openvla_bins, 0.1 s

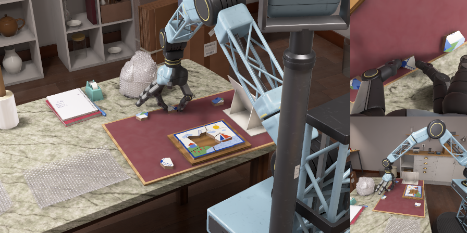R -10 -42 2111, -1 85 53, -99 -10 13, 35, tips 0 -31 176, 30 125 157, 0 27 178, -30 125 157. Base. Camera 1878, -2 -85 -53

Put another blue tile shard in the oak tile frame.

128 128 128 128 128 128 32 128 128 128 128 127 129 128 128 128 128 127 129 128 128 128
